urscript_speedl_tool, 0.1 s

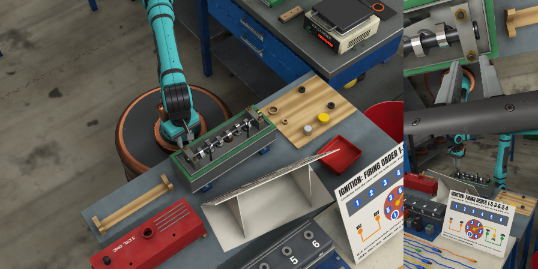R -153 1365 954, 0 100 0, -82 0 -57, 25. Camera 1553, -6 81 58, 100 7 0

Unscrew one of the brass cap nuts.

speedl(in_tool([0.003, 0.001, 0.065, 0.00, 0.00, 0.00]), a=5)
rq_move(198)
